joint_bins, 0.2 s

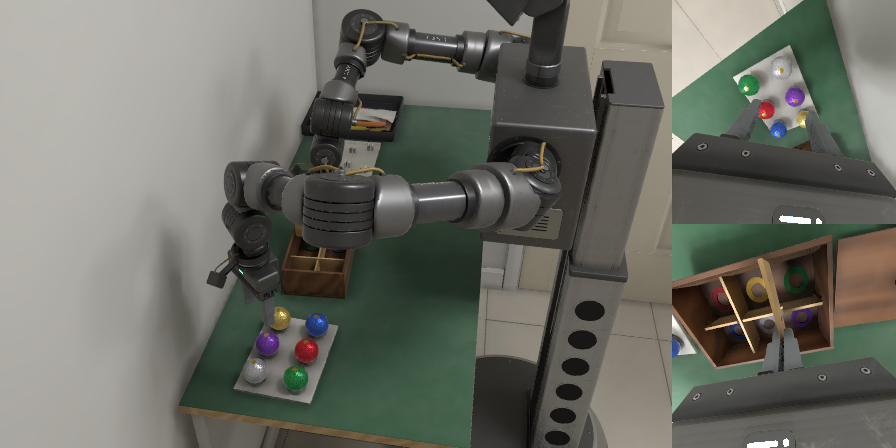R joints 101 -4 -113 93 -65 10 2, 476 14 102, 0 1 -100, 8 -100 -1, 3. L joints 117 45 -126 99 -70 16 9, 529 384 176, 0 0 -100, 75 -67 0, 63. Torso joints 708. Base. Camera 140 1292 1120, 19 -77 -61, -98 -22 -4

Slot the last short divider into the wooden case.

126 128 127 127 129 126 127 1 128 128 128 128 128 128 128 146 128 128 128 128
